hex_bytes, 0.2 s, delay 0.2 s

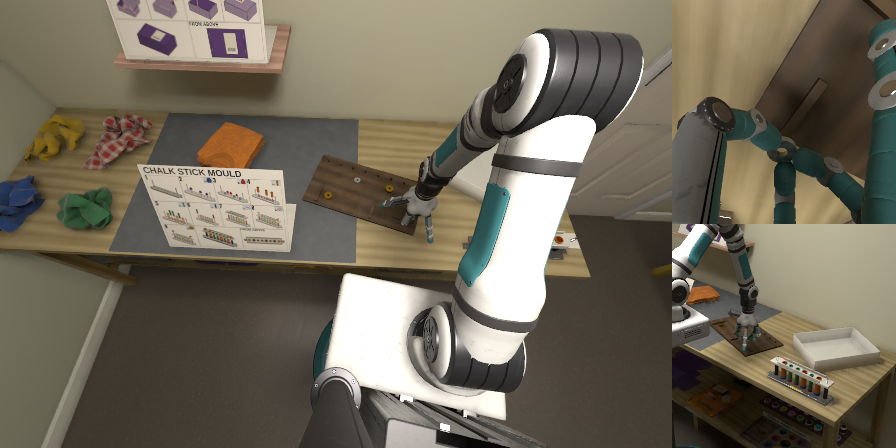R 256 820 426, -1 100 0, 67 0 74, 17, tips 0 -17 133, 96 -31 142, 9 12 132, -10 15 133, -97 -32 142. Base. Head 12 64. Camera 895, 0 90 44, 100 0 0

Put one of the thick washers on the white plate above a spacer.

5FE8D4775800800800FBE8008008008008017F6800800800800800800800800800800800800800800
